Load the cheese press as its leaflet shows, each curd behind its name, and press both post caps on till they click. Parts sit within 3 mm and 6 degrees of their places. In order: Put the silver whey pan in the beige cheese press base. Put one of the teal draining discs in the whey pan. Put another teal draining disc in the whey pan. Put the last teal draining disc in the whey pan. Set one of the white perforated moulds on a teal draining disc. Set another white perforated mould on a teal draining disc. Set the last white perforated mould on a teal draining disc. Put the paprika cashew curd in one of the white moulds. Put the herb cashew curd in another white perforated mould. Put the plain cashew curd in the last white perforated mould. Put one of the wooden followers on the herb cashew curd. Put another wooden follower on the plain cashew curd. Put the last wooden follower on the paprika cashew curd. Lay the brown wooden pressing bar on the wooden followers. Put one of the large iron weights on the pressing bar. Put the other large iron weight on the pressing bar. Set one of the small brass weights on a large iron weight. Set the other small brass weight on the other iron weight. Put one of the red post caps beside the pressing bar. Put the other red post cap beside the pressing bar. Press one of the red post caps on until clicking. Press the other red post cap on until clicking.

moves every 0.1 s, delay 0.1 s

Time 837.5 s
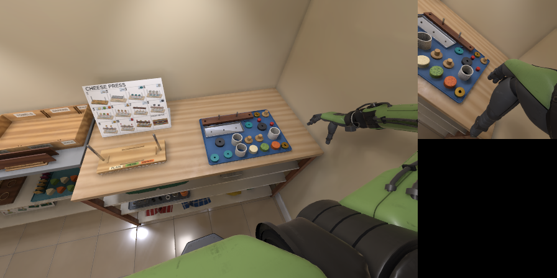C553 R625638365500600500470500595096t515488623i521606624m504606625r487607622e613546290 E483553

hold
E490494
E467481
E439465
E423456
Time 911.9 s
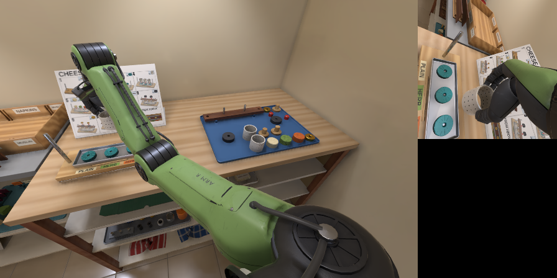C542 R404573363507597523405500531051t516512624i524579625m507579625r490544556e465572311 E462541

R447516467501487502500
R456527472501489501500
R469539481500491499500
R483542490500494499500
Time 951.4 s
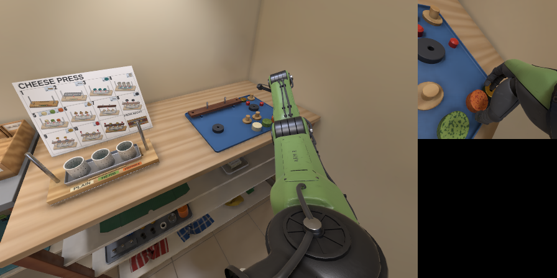C542 R588607424509599491566501575055t516513625i524583626m507582625r490540566e558571337 E462541

R498511500501503500500t499499500i500499500m499500500r500500501
R498514500
R499513500500501500500m500501500
R500508500500501500500
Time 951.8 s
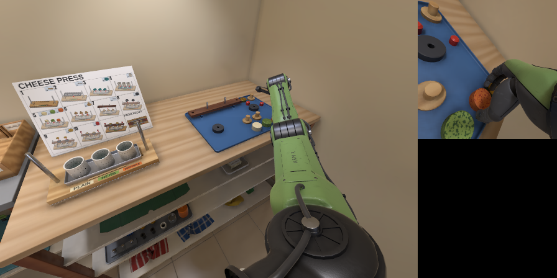C542 R588612424509599492568500574054t515513625i524581626m506581625r490540566e557573336 E462541

hold
hold
hold
Rt500505500i500495500m500495500r500500499
hold
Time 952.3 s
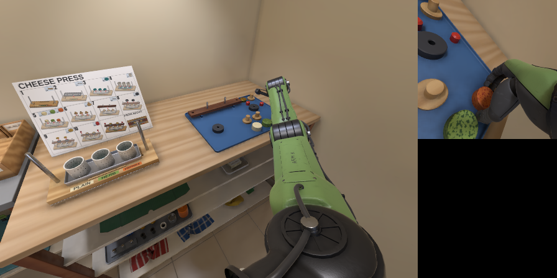C542 R588613424509599492568500573052t515513625i524580626m506580625r490540566e557573336 E462541

Rt500505500i500495500m500495500
Rt500504500i500495500m500495500
Rt500499500i500494500m500495500
Rt500503499i500499499m500499499
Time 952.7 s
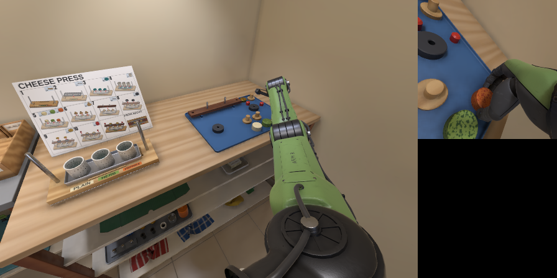C542 R588613424509599492568500573044t515516625i524574626m506575626r490540566e557573336 E462541

Rt501506499i500500499r500501498
Rt501508499i500499499m500499499r500500497
R499494500t500506500r500500497
R499483500500499500500t500504500i499497500m500497500r500500497
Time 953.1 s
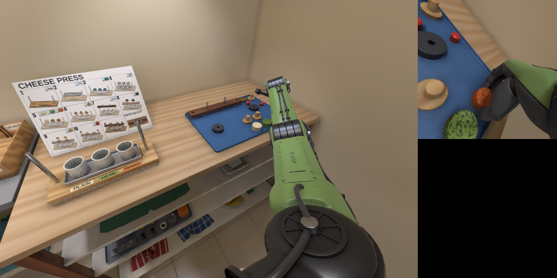C542 R588613424509599492568500573042t515518624i524575625m506576625r490540563e557573336 E462541

R494469499500497500500
R485457497500496499500
R470455495500494499500
R454462493498492500500
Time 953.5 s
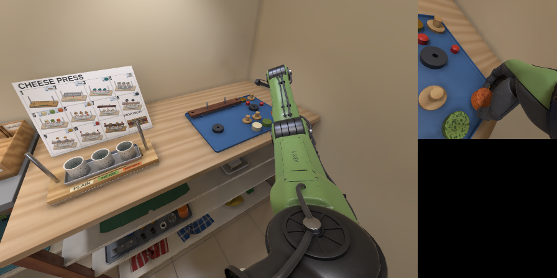C542 R582597423510599493564499577042t515518625i523574625m506575625r490541561e557571337 E462541

R441471491497490501500
R436477490497489501500
R435482488498487501500
R434485487498485501500
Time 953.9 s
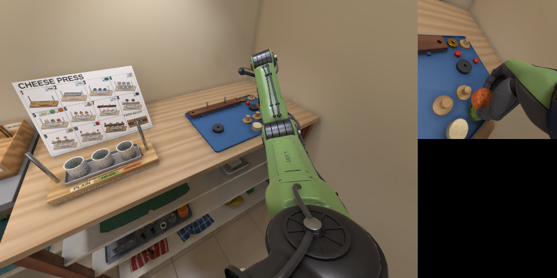C542 R556587419511599491550502586041t515518625i523574625m506574625r490541561e549575338 E462541

R434487487498484501500
R434488487499483501500
R434488486500482501500
R434488485501480501500
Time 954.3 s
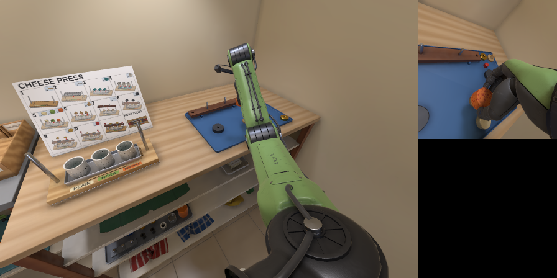C542 R529582413512599493528503596041t515518625i523574625m506574625r490541561e537579339 E462541

R434488484501479500500t499505499i500497500r500501499
R434489483502478500500
R434489483503478500500
R434489482503477500500
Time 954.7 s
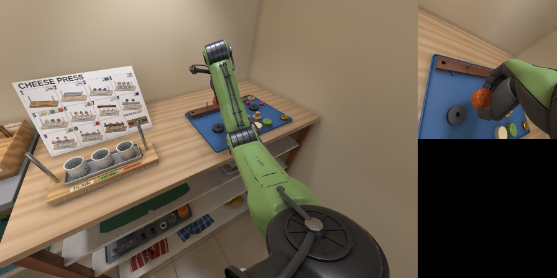C542 R502577406513599501497500600040t514519624i523574625m506574625r490542560e522582338 E462541

R435488480503477500500
R435488477503478501500
R436488475503479501500
R437488473503479501500t501503500m500497500
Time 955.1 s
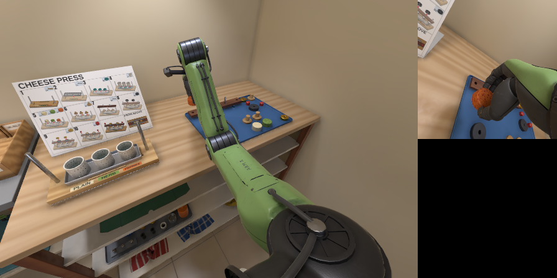C542 R476573397511599509465495594040t514519624i523573625m506574625r490542560e505583334 E462541

R439488470502480501500
R440487468502480501500
R441488465502480501500
R443489463502481502500
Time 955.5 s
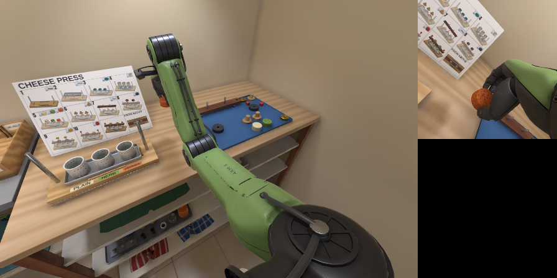C542 R451568384506599515439492579040t515519624i523573625m506573626r490542560e489581328 E462541

R445492460502481501500
R447497456502480501500
R452508454500481500500
R460522454498483499500
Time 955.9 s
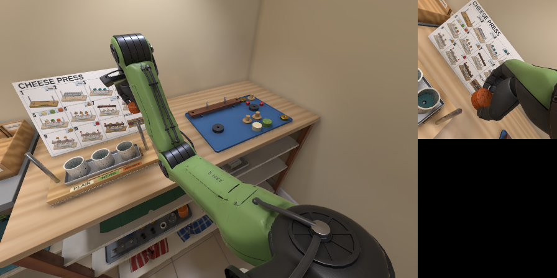C542 R429567367501598518420489559040t515519624i523573625m506573626r490542560e476582317 E462541

R471536460495485497500
R482547471494489494500
R491545483494493494500
R497536493497496497500
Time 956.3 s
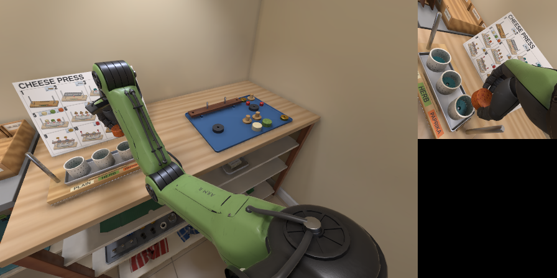C542 R421584355505599512411499545040t515519624i523573625m506573626r490542560e472592307 E462541

R499522498
R500509499
Rt501506499
hold
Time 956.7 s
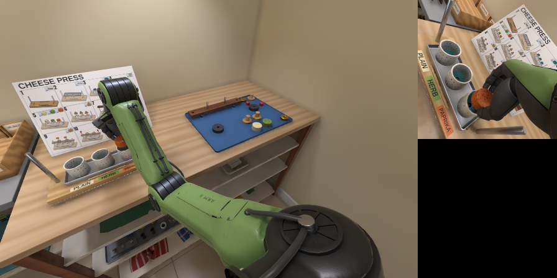C542 R421590354505599511410500543039t515519624i523573625m506573626r490542560e473596305 E462541

hold
R499502501500499499500
R499504501501498499500
R499505501502497499500
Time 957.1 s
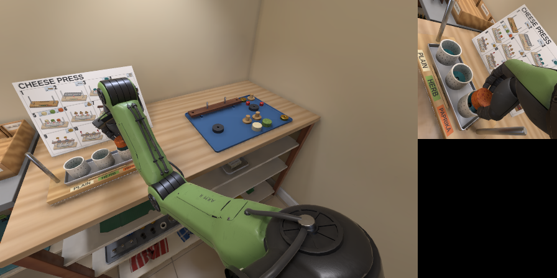C542 R421590354506599512409500542039t515520624i523573625m506573626r490542560e473596305 E462541

R499506500502497500500t500504500i500497500m499497499
R499507500
R500509499
R500509500
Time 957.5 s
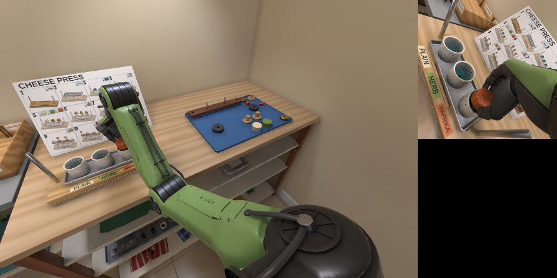C542 R420593354506599514408500540038t515519625i524573626m506573625r490542560e473598304 E462541

R500508500
hold
hold
hold
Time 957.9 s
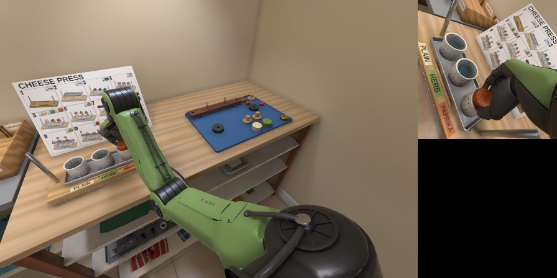C542 R420596354505599514408500540038t515519625i524572626m506573625r490542560e474599303 E462541

R500500500t500502500i500499500m500499500
Rt500499500i500500501m500499500
Rt500499500i500502500m500502500
Rt500497500i500503500m500503500
Rt500496500i500504499m500504500
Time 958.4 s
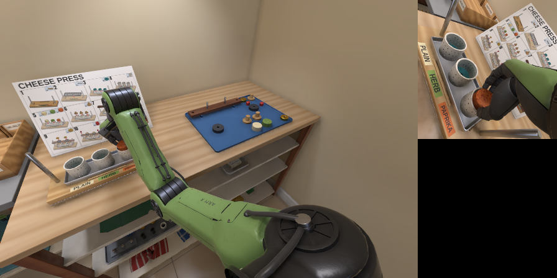C542 R420596354505599514408500540042t515518625i524574626m506575626r490542560e474599303 E462541

Rt500494500i500508500m500507500r500499502
Rt500496500i500506500r500499504
Rr500499504
Rm501501500r500500503
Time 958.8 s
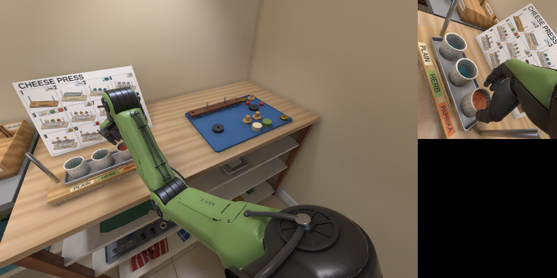C542 R420596354505599514408500540054t515512625i524581626m506581626r490540564e474599303 E462541

Rr500500502
R500494500
R500484500
R504473501500504502500
R512466504501510508500
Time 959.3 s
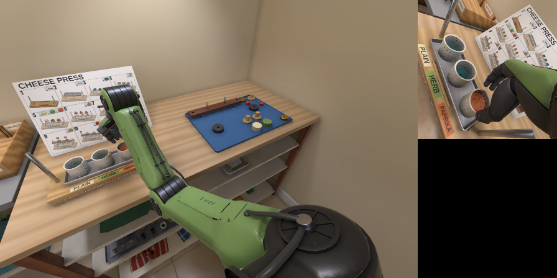C542 R420591354505599514408499540054t515512625i524582626m507581626r490540566e473596305 E462541

R523464510502517512500
R535465516503521514500
R545471523504522512500
R552481528505522509500
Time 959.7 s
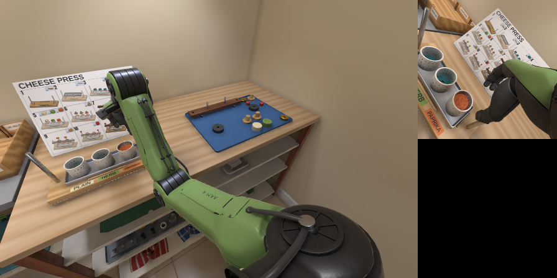C542 R431577359492598517423483561055t515512625i524582626m507581626r490540566e479596312 E462541

R555491532505521505500
R557498533504520502500
R557503532503519499500
R557506532502519497500
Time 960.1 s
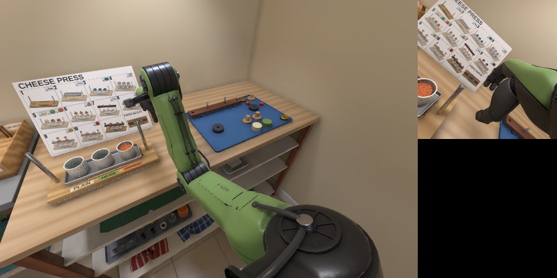C542 R453573372492596526446474580055t515512625i524582626m507581626r490540566e496599321 E462541

R558509531501519496500
R558510530500519496500
R558510529499519496500
R559509528498520497500
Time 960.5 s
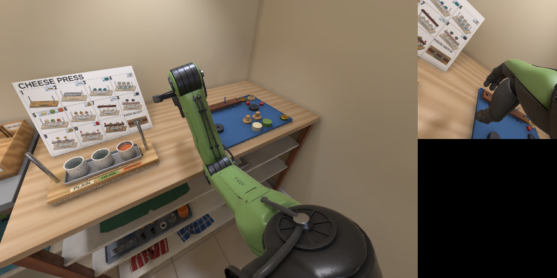C542 R478577385503596527468475591055t515512625i524582626m507581626r490540566e515599328 E462541

R560509527497521497500
R561509526496522498500
R561509525496522499500
R561509524496523500500
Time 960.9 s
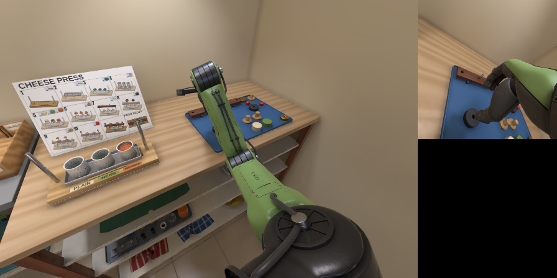C542 R503581396514597519497481598055t515512625i524582626m507581626r490540566e532595332 E462541

R562509521496524501500
R562508519496526503500
R560508517497526504500
R558508515497526505500
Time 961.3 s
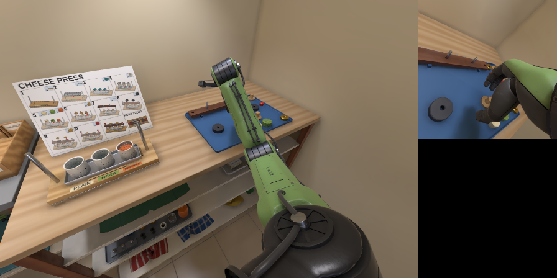C542 R528584405516598507532488594055t515512625i524582626m507581626r490540566e545589334 E462541

R557509513498526505500
R558510513499526505500
R559513513500526505500
R560517513502526506500
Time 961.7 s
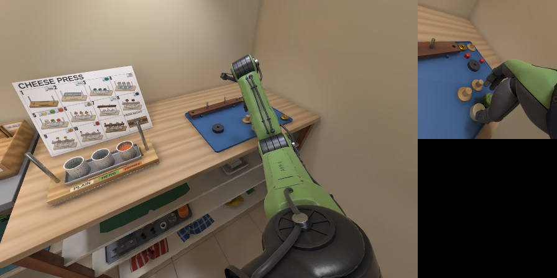C542 R552589411509600499566494575055t515512625i524582626m507581626r490540566e554582335 E462541

R554525511502525505500
R542534508502522505500
R526537505501516504500
R511532502500510502500
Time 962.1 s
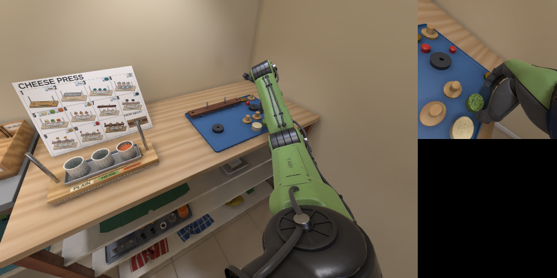C542 R572600415501600499587500549055t515512625i524582626m507581626r490540566e557580334 E462541

R502520500
R499509499
hold
R499500500
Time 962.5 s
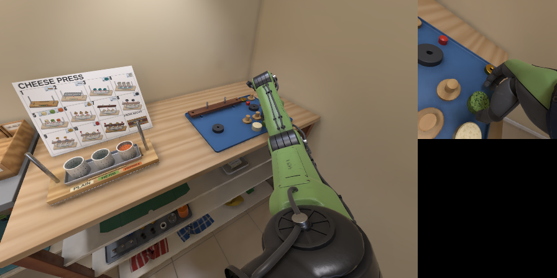C542 R574608415500600499590501543055t515512625i524582626m507581626r490540566e557581334 E462541

R499499500501500500500
hold
hold
R501505500500501500500
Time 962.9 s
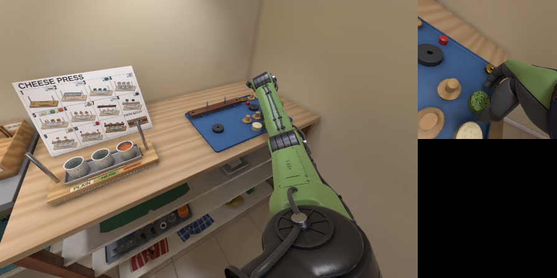C542 R574607415500600500590500543055t515512625i524582626m507581626r490540566e557581333 E462541

R501511501
R501515501500501500500
R500513500500501500500
R500508500
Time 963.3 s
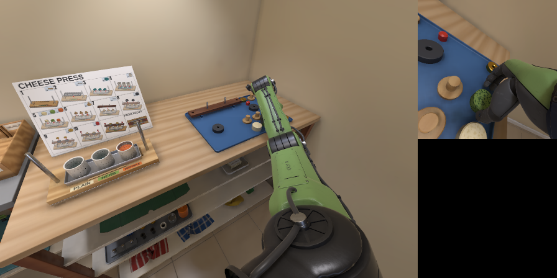C542 R574613416500600500591500542055t515512625i524582626m507581626r490540566e557583333 E462541

hold
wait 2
Rt500505500i500495500m500495500
hold
Ri500495500m500494500
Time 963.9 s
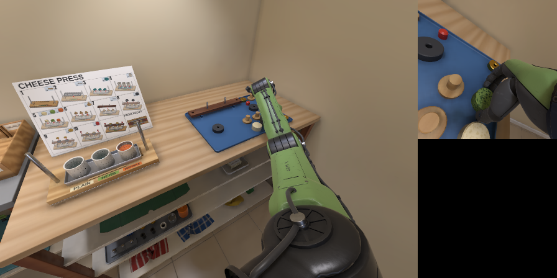C542 R574613416500600500591500542050t515514625i524579626m507579626r490540566e557583333 E462541

Rt500504500i500493500m500494500
Rt500505500i500493500m500498500
Rt500500499i500496499m500500499
Rt501505499m500497499
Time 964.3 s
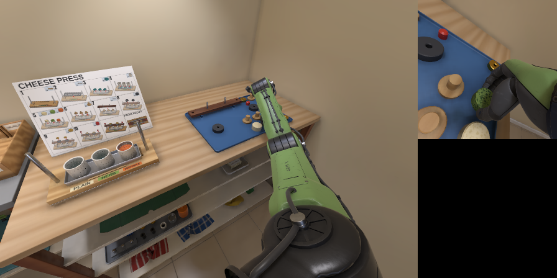C542 R574613416500600500591500542043t515516625i524573626m507575626r490540566e557583333 E462541

Rt501506499r500500498
R500494499r500500497
R500484499500499500500
R493471499500495500500r500500497
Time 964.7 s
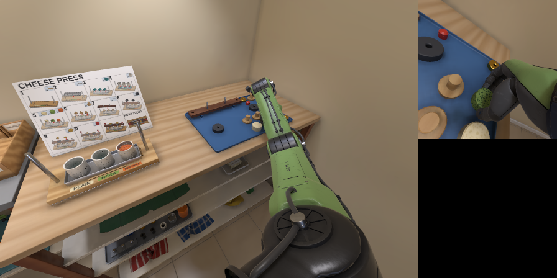C542 R574612415500600500591500542042t515517624i524573625m507574625r490540563e557582333 E462541

R480461498500489499500r500501498
R463460497500485499500
R449467495499481500500
R440475494498479501500
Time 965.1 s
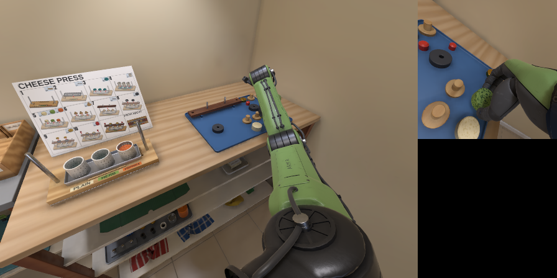C542 R564597415501600500583499556041t515517624i524573625m507574625r490541561e554581335 E462541

R436482493498478501500
R435485492499477501500
R435487492500476500500
R435487491500475500500
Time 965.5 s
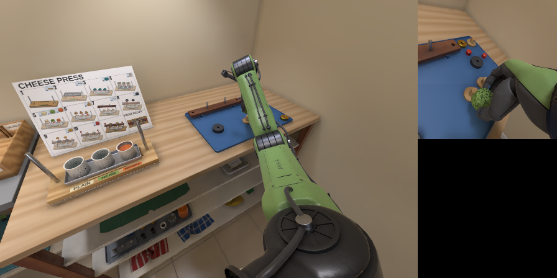C542 R537590411501600498560501580040t515518624i524573625m507573625r490541561e542584336 E462541

R434488490500475500500t500504500i499497500m500497500
R434489489501475500500
R434489487501475500500
R435488486501475500500
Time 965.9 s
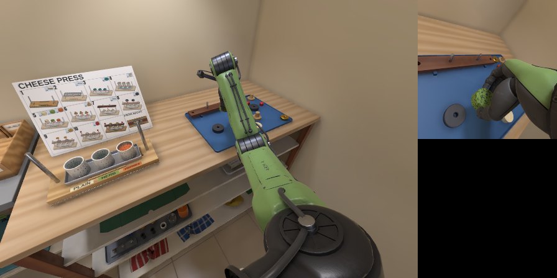C542 R511585407502600500528500596040t515518625i523572626m507573626r490541561e527587336 E462541

R435489484501476501500
R435488482501477501500
R436488480501478501500
R437488478500479501500
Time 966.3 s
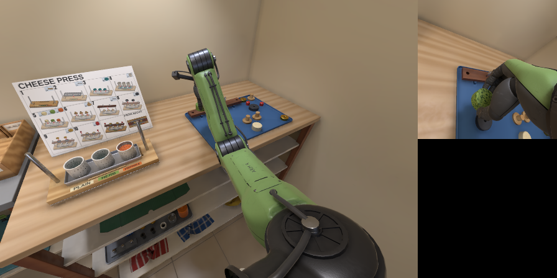C542 R484580400502600502493498600039t515518625i523572626m507572626r490541561e511587334 E462541

R438488476500480501500
R438487474499480501500
R439488472499481501500
R440488469499481501500
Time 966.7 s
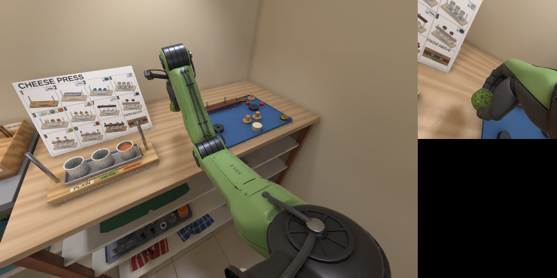C542 R459575390500600502464498593039t515518625i523572626m507572626r490541561e494583329 E462541

R441489468500481501500
R443491465500481501500
R444494462500482501500
R447498458500482501500
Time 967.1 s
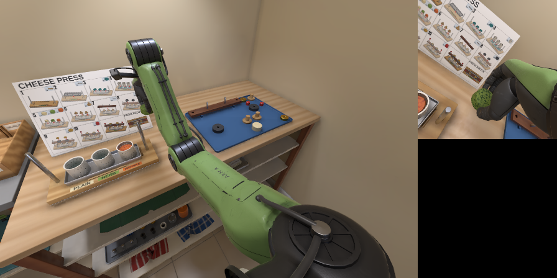C542 R435571376499600501440498580039t515518625i523572626m507572626r490541561e479579321 E462541

R450502455500481500500
R453508452500480500500
R456514450500480500500
R462523455500481500500
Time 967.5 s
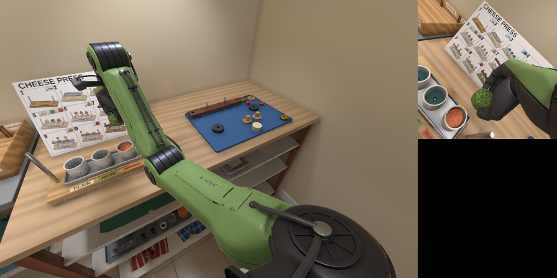C542 R414573357498600501420498561039t515518625i523572626m507572626r490541561e468581309 E462541

R470533463500483499500
R480536475499488499500t499504500i501498500m500498499
R491531488499494499500
R498520496
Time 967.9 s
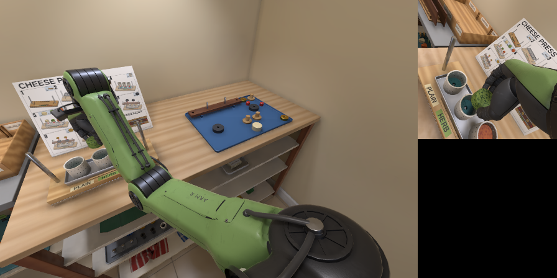C542 R404586344500600500409500543039t515518625i524572626m507572625r490541561e465588300 E462541

R501509499
hold
R500500500500500500500
R500500500
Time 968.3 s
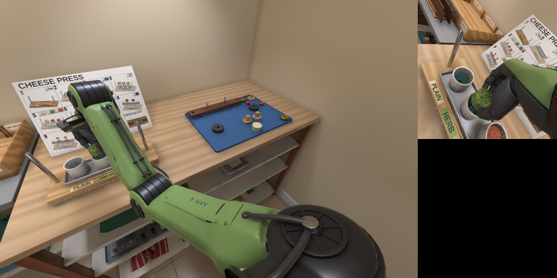C542 R403590344500600500409500542039t514518625i524572626m507572625r490541561e465590299 E462541

hold
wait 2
R501500500t501504499i499498499
hold
hold
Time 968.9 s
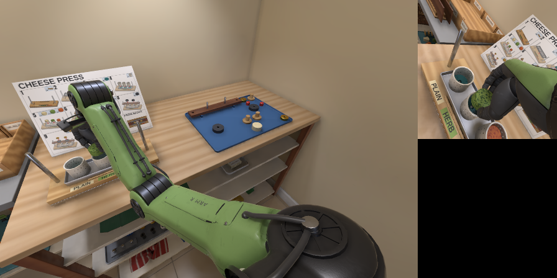C542 R404590344500600500409500542039t515518625i524572625m507572625r490541561e465590299 E462541

hold
R499501500501499500500
R499502500502497499500
R499502500502497499500
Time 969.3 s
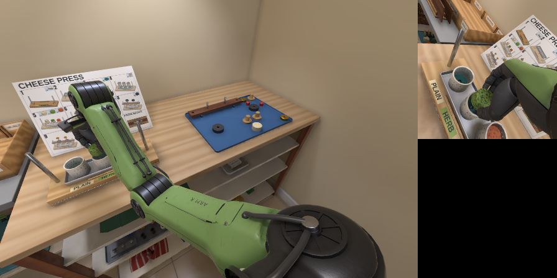C542 R404590344500600501408500540039t515518624i524572625m507572625r490541561e465591299 E462541

R499501500502497499500
R499502499502497499500
R499502499502497500500
R500503499502498500500
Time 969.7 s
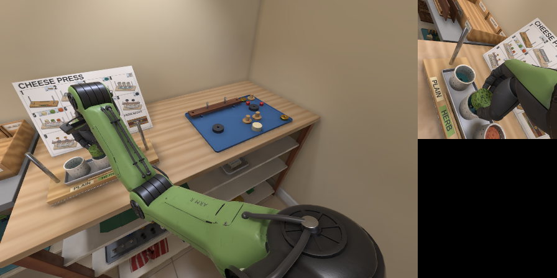C542 R403591344501600504407500536039t515518624i524572625m507572625r490541561e465591299 E462541

R500504500501498500500
R500506500501498499500
R500507500
R500508500
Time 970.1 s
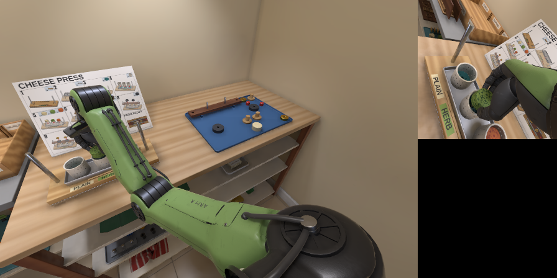C542 R403594344502600505406500533039t515518624i524572625m507572625r490541561e465592298 E462541

R500507499
R500504499
R500501500
hold
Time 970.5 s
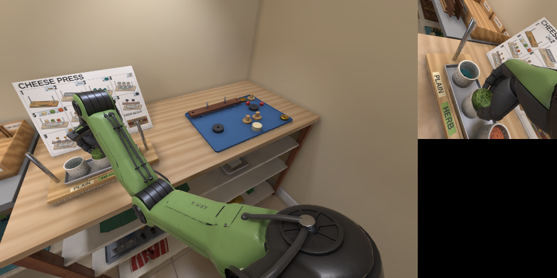C542 R403596344502600505406500533039t515518624i524572625m507572625r490541561e466594298 E462541

hold
Rt501502500i500499500m500499500
Rt500499500i500500501m500499500
Rt500498500i500502500m500502500
R500500500500500500500t500497500i500503500m500503500
Rt500496500i500504500m500505500
